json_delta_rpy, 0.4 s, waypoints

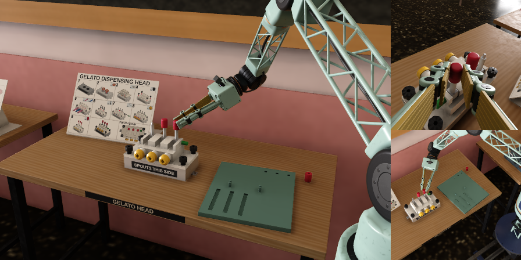R 748 -570 200, 68 55 -49, 64 -77 1, 23. Base. Camera 206 712 765, 32 -86 -40, -93 -36 2

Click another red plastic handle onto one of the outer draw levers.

{"arm": {"position": {"x": 0.7, "y": 0.7, "z": -13.2}, "rotation": {"roll": -0.4, "pitch": 0.7, "yaw": -0.1}, "grip": 0.08}, "base": {"forward": 0.0, "left": -0.1, "turn_left": 0.0}}
